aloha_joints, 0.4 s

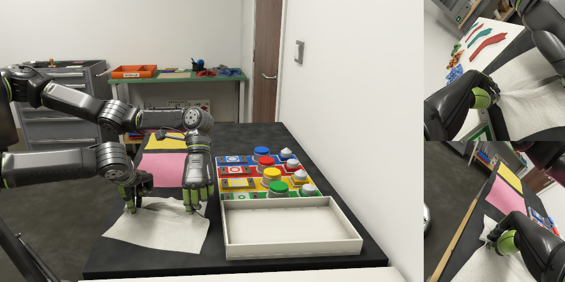R joints 77 -12 -86 39 -68 66 110, 488 184 17, 1 4 -100, -36 93 3, 2, tips 15 29 126, 23 46 124, 7 46 126, -10 41 66, -21 39 60. L joints 67 19 -31 37 69 -79 -67, 662 216 44, 7 1 -100, -40 92 -2, 0, tips 18 -47 123, 24 -60 125, 6 -41 123, -11 -43 56, -22 -41 51. Torso joints 395. Base. Camera 1007 -332 494, -43 82 -38, 89 46 -2
[1.175, 0.330, -0.532, 0.650, 1.197, -1.382, -1.163, 0.00, 0.018, -0.047, 0.123, 0.024, -0.060, 0.125, 0.006, -0.041, 0.123, -0.011, -0.043, 0.056, -0.022, -0.041, 0.051, 1.341, -0.212, -1.500, 0.684, -1.183, 1.144, 1.923, 0.02, 0.015, 0.029, 0.126, 0.023, 0.046, 0.124, 0.007, 0.046, 0.126, -0.010, 0.041, 0.066, -0.021, 0.039, 0.060, 0.395, 0.000, 0.000, 0.000]

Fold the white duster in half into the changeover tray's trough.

[1.176, 0.330, -0.532, 0.648, 1.198, -1.382, -1.164, 0.00, 0.016, -0.053, 0.120, 0.023, -0.054, 0.123, 0.005, -0.041, 0.122, -0.011, -0.043, 0.056, -0.022, -0.041, 0.051, 1.339, -0.213, -1.500, 0.685, -1.183, 1.143, 1.923, 0.00, 0.016, 0.045, 0.121, 0.022, 0.042, 0.123, 0.005, 0.042, 0.123, -0.010, 0.041, 0.063, -0.020, 0.039, 0.056, 0.395, 0.000, 0.000, 0.000]
